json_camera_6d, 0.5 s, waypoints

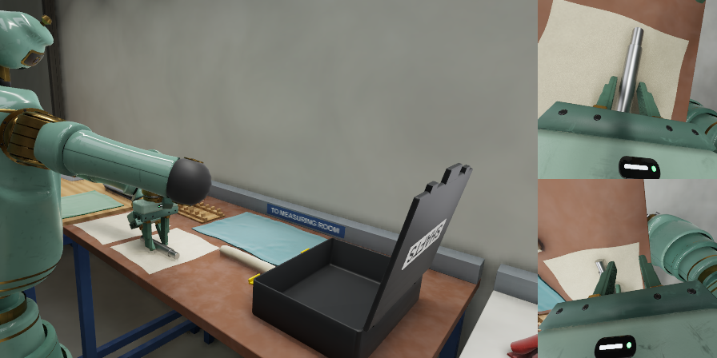R -309 170 1009, -5 97 23, -64 15 -75, 40. L -347 206 1150, 39 91 -15, -65 16 -75, 36. Base. Camera 509, 4 -97 -24
{"right": {"position": [-0.309, 0.170, 1.009], "rotation": [0.766, 0.186, -0.615, -0.641, 0.148, -0.753], "gripper": 0.040}, "left": {"position": [-0.347, 0.206, 1.150], "rotation": [0.654, -0.392, -0.647, -0.646, 0.157, -0.747], "gripper": 0.036}, "base": [0.000, 0.000, 0.000]}

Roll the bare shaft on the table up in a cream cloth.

{"right": {"position": [-0.309, 0.170, 1.009], "rotation": [0.766, 0.185, -0.615, -0.641, 0.148, -0.753], "gripper": 0.040}, "left": {"position": [-0.350, 0.183, 1.147], "rotation": [0.654, -0.394, -0.646, -0.646, 0.153, -0.748], "gripper": 0.040}, "base": [0.000, 0.000, 0.000]}
